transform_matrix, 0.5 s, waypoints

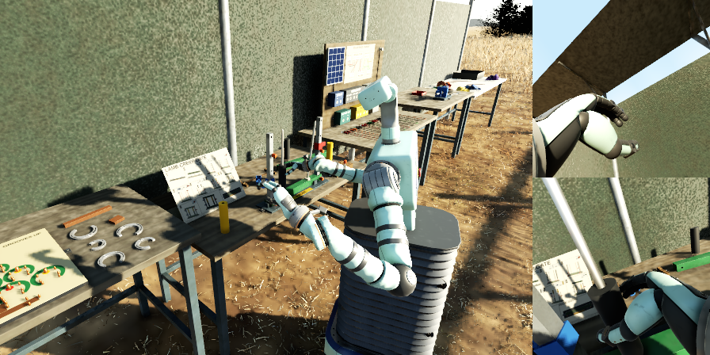R 597 -267 173, 68 59 -43, 66 -75 0, 62, tips 13 2 104, 20 76 105, 5 76 105. L 352 511 454, 89 -39 -22, -33 -24 -91, 33, tips 13 -17 104, 20 -62 105, 6 -62 105. Base. Camera -4 1279 883, 38 -83 -41, -91 -41 -2
right matrix: 0.324 0.656 0.682 0.597 0.284 -0.755 0.591 -0.267 0.902 0.002 -0.431 0.173; gripper: 0.062; thumb: 0.013 0.002 0.104; index: 0.020 0.076 0.105; middle: 0.005 0.076 0.105
left matrix: -0.305 -0.330 0.893 0.352 -0.887 -0.244 -0.393 0.511 0.348 -0.912 -0.218 0.454; gripper: 0.033; thumb: 0.013 -0.017 0.104; index: 0.020 -0.062 0.105; middle: 0.006 -0.062 0.105
base: 0.000 0.000 0.000

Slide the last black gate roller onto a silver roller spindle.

right matrix: 0.329 0.396 0.857 0.470 -0.063 -0.897 0.438 -0.416 0.942 -0.198 -0.270 0.134; middle: 0.005 0.077 0.105
left matrix: -0.305 -0.330 0.893 0.351 -0.887 -0.243 -0.393 0.511 0.347 -0.912 -0.218 0.455; thumb: 0.013 -0.017 0.105; index: 0.020 -0.061 0.105
